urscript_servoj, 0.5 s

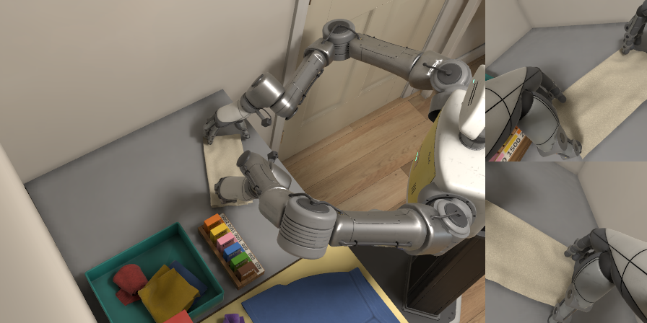R joints 63 41 -64 108 45 -74 61, 676 -49 26, -5 2 -100, 94 33 -4, 100, tips 9 -6 134, 25 108 136, 7 112 135, -11 109 131. L joints 112 54 -121 110 -118 40 -70, 603 140 36, -3 -23 -97, -98 -17 7, 47, tips 12 -7 133, 16 -94 135, 7 -47 80, -11 -43 71. Torso joints 577. Base. Camera 452 919 1504, 9 -52 -85, -96 -26 6
servoj([1.1061, 0.7129, -1.1118, 1.8863, 0.7922, -1.2851, 1.0624]) # right
rq_move(8) # right
set_thumb([0.009, -0.006, 0.134]) # right
set_index([0.025, 0.108, 0.136]) # right
set_middle([0.007, 0.112, 0.135]) # right
set_ring([-0.011, 0.109, 0.131]) # right
servoj([1.9465, 0.9474, -2.1203, 1.9246, -2.0556, 0.6914, -1.2131]) # left
rq_move(139) # left
set_thumb([0.012, -0.007, 0.133]) # left
set_index([0.016, -0.094, 0.135]) # left
set_middle([0.007, -0.047, 0.080]) # left
set_ring([-0.011, -0.043, 0.071]) # left
set_torso([0.577])
set_base([0.000, 0.000, 0.0000])

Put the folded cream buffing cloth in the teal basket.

servoj([1.0909, 0.8187, -1.0898, 2.0843, 0.6830, -1.3157, 1.1479]) # right
rq_move(11) # right
set_middle([0.007, 0.109, 0.135]) # right
servoj([2.0817, 0.7710, -2.0851, 1.9417, -2.0095, 1.0648, -1.0037]) # left
rq_move(138) # left
set_thumb([0.011, -0.007, 0.133]) # left
set_index([0.016, -0.095, 0.135]) # left
set_base([0.000, 0.000, 0.0004])
